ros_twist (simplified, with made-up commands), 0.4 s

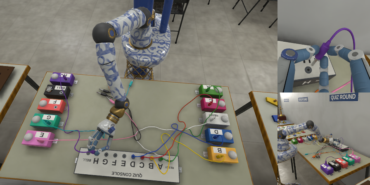R 767 -166 123, 90 -41 -16, -42 -91 0, 15, tips 0 -17 146, 12 8 144, -13 8 144. Base. Camera 857 23 844, -49 -1 -87, -7 100 3

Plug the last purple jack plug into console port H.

twist: {linear: {x: 0.000, y: -0.001, z: -0.052}, angular: {x: 0.00, y: 0.00, z: 0.00}}
gripper: {position: 0.001}
thumb: {thumb_x: 0.000, thumb_y: 0.000, thumb_z: 0.000}
index: {index_x: 0.000, index_y: 0.000, index_z: 0.000}
middle: {middle_x: 0.000, middle_y: 0.000, middle_z: 0.000}
cmd_vel: {linear: {x: 0.000, y: 0.000}, angular: {z: 0.000}}
